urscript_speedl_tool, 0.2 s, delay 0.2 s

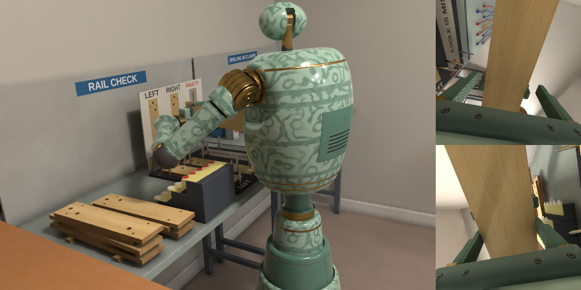R -27 357 1608, -75 0 -66, 0 100 0, 91. L -78 356 1604, 74 0 67, 0 -100 0, 110. Base. Camera 623, -2 29 96, 100 6 0

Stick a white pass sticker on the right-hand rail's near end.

speedl(in_tool([0.004, 0.006, -0.002, -0.17, 0.00, -0.01]), a=5) # right
rq_move(69) # right
speedl(in_tool([-0.045, -0.050, -0.254, 0.48, -0.26, 0.03]), a=5) # left
rq_move(93) # left
set_base([0.000, 0.000, 0.00])
